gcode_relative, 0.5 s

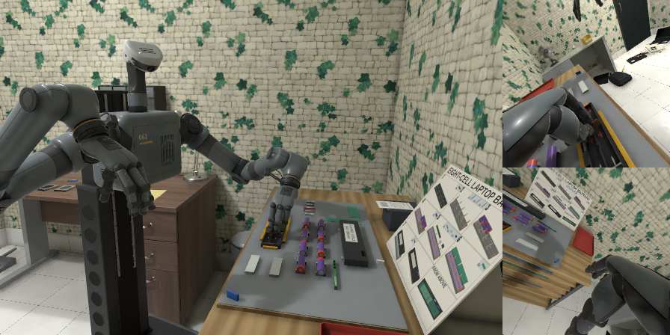R 399 -404 237, 0 -1 -100, 100 -1 0, 96, tips 17 -13 122, 29 106 123, 6 107 125, -18 107 121. L 546 44 44, -11 -14 -98, -22 97 -11, 0, tips 17 -42 123, 24 -53 124, 6 -53 124, -14 -42 57. Base. Camera 922 -881 461, -43 87 -22, 89 45 2

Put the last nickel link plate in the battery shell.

T2 G91 G1 X3.9 Y-4.3 Z-1.1
